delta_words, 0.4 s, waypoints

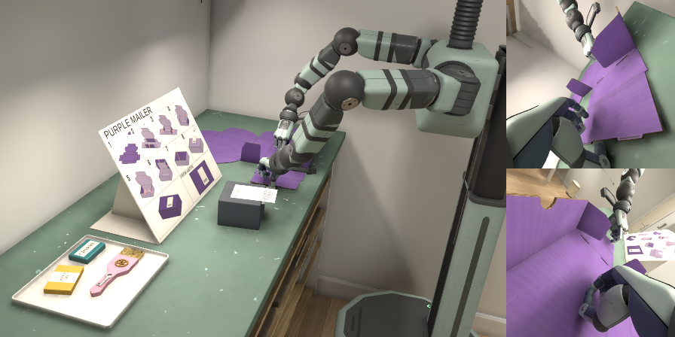R 153 700 1692, -1 100 0, -40 -1 -92, 0, tips 14 34 89, 17 41 90, 5 39 52, -8 37 47. L 87 693 1444, -19 96 22, 33 28 -90, 30, tips 11 -10 91, 13 -69 91, 5 -37 62, -9 -34 56. Base. Camera 699, 3 41 91, 100 -7 0

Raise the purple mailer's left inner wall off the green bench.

R right 2 down 11 near 1 tipaway 0t504521486i504483485m500500500r500500500 L right 1 down 3 away 8 tipaway 0 open 1t504500500i500501500r500501499 B500500500
